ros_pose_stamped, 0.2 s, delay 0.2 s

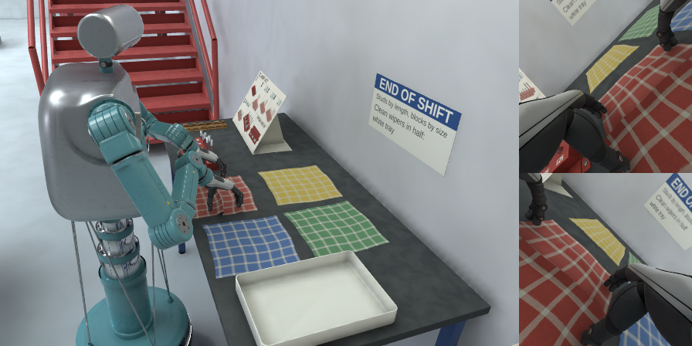R 379 -91 25, 6 0 -100, 100 -2 6, 85, tips 15 -4 124, 21 97 125, 5 96 126. L 374 119 24, 6 0 -100, -100 1 -6, 85, tips 15 3 124, 21 -97 125, 4 -97 125. Base. Camera 105 -1269 834, 28 83 -49, 95 -31 2
right_pose: {position: {x: 0.3792, y: -0.0908, z: 0.0251}, orientation: {x: 0.713, y: 0.701, z: 0.020, w: 0.022}}
right_gripper: {position: 0.0851}
right_thumb: {thumb_x: 0.0151, thumb_y: -0.0036, thumb_z: 0.1245}
right_index: {index_x: 0.0210, index_y: 0.0967, index_z: 0.1249}
right_middle: {middle_x: 0.0045, middle_y: 0.0964, middle_z: 0.1257}
left_pose: {position: {x: 0.3742, y: 0.1187, z: 0.0242}, orientation: {x: -0.703, y: 0.711, z: -0.020, w: 0.020}}
left_gripper: {position: 0.0851}
left_thumb: {thumb_x: 0.0150, thumb_y: 0.0031, thumb_z: 0.1244}
left_index: {index_x: 0.0213, index_y: -0.0975, index_z: 0.1250}
left_middle: {middle_x: 0.0043, middle_y: -0.0966, middle_z: 0.1251}
base: {forward: 0.0000, left: 0.0000, turn_left: 0.000}

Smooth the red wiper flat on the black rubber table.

right_pose: {position: {x: 0.3796, y: -0.0908, z: 0.0211}, orientation: {x: 0.712, y: 0.701, z: 0.022, w: 0.024}}
right_gripper: {position: 0.0853}
right_thumb: {thumb_x: 0.0150, thumb_y: -0.0034, thumb_z: 0.1242}
right_index: {index_x: 0.0214, index_y: 0.0974, index_z: 0.1254}
right_middle: {middle_x: 0.0046, middle_y: 0.0966, middle_z: 0.1257}
left_pose: {position: {x: 0.3753, y: 0.1186, z: 0.0206}, orientation: {x: -0.703, y: 0.711, z: -0.020, w: 0.020}}
left_gripper: {position: 0.0850}
left_index: {index_x: 0.0221, index_y: -0.0979, index_z: 0.1243}
left_middle: {middle_x: 0.0044, middle_y: -0.0969, middle_z: 0.1251}
base: {forward: 0.0000, left: 0.0001, turn_left: 0.000}
